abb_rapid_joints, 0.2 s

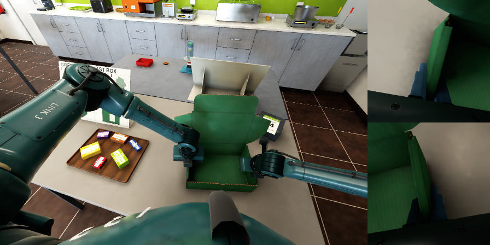R joints 64 44 -103 104 31 -54 74, 479 -173 27, 48 7 -87, 16 -99 1, 9. L joints 86 15 -127 95 68 -54 101, 439 69 28, 20 3 -98, 15 -99 0, 8. Torso joints 492. Base. Head 12 45. Camera 107 17 602, 69 15 -71, 21 -98 0
T_ROB_R: MoveAbsJ [64.0,44.1,-102.8,103.6,31.5,-54.4,74.4], vmax, fine, tool0;
T_ROB_R: g_MoveTo 8.7;
T_ROB_L: MoveAbsJ [86.3,15.2,-126.9,94.6,67.8,-54.2,100.5], vmax, fine, tool0;
T_ROB_L: g_MoveTo 8.5;
Set_torso [491.9];
Set_base [0.0,0.0,0.0];
Set_head [12.1,45.0];

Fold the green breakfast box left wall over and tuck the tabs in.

T_ROB_R: MoveAbsJ [62.9,43.9,-103.1,102.9,28.9,-53.4,75.5], vmax, fine, tool0;
T_ROB_R: g_MoveTo 0.0;
T_ROB_L: MoveAbsJ [86.3,15.3,-126.9,94.4,67.9,-54.1,100.3], vmax, fine, tool0;
T_ROB_L: g_MoveTo 4.2;
Set_base [0.0,0.1,0.0];
Set_head [11.9,44.9];
